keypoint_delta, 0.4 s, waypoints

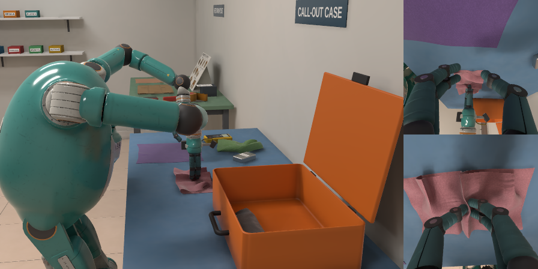R -32 592 1552, 1 100 -1, 14 -1 -99, 0, tips 0 -13 146, 12 3 147, -12 5 147. L -70 514 1780, 7 91 -41, 99 0 15, 36, tips 0 27 145, 12 -26 146, -12 -26 146. Base. Camera 1419, 0 27 96, 100 1 0

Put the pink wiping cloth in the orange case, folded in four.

R505342492497501500497501500t500522489i500483491m500483491 L500501500t500500500i500500500m500500500
